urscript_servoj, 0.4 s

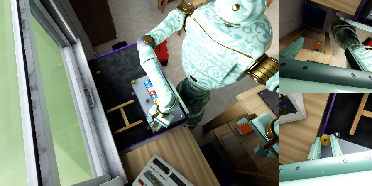R joints 103 -2 -100 74 -128 83 42, 560 85 103, 43 11 -90, 24 -97 0, 24. L joints 149 70 -109 110 -123 150 -32, 347 368 303, -2 0 -100, -23 -97 0, 110. Torso joints 366. Base. Camera 676 194 907, -20 -35 -91, -77 63 -8
servoj([1.8034, -0.0291, -1.7468, 1.2863, -2.2280, 1.4555, 0.7360]) # right
rq_move(199) # right
servoj([2.5928, 1.2220, -1.8992, 1.9233, -2.1541, 2.6248, -0.5671]) # left
rq_move(0) # left
set_torso([0.366])
set_base([0.000, 0.000, 0.0000])

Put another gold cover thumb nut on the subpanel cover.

servoj([1.7902, -0.0306, -1.7530, 1.2849, -2.2363, 1.4452, 0.7447]) # right
rq_move(164) # right
servoj([2.5936, 1.2225, -1.8992, 1.9241, -2.1542, 2.6255, -0.5671]) # left
set_base([0.000, 0.000, -0.0001])
